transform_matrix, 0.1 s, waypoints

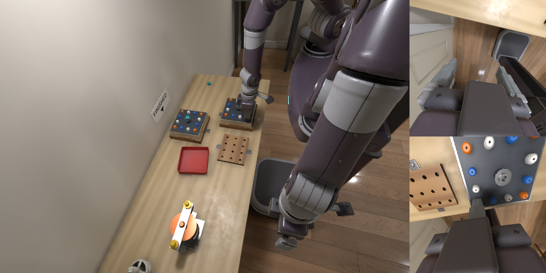R 294 -10 81, 1 0 -100, -3 -100 0, 0. L 135 471 245, 0 1 -100, 0 -100 -1, 94. Base. Camera 226 624 800, 26 -54 -80, -95 -27 -12
right matrix: 1.000 -0.026 0.006 0.294 -0.026 -1.000 0.001 -0.010 0.006 -0.001 -1.000 0.081; gripper: 0.000
left matrix: 1.000 0.000 0.003 0.135 0.000 -1.000 0.013 0.471 0.003 -0.013 -1.000 0.245; gripper: 0.094
base: 0.000 0.000 0.000

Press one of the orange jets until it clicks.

right matrix: 1.000 -0.025 0.008 0.294 -0.025 -1.000 0.004 -0.011 0.008 -0.004 -1.000 0.079
left matrix: 1.000 0.000 -0.001 0.136 0.000 -1.000 0.000 0.471 -0.001 0.000 -1.000 0.245
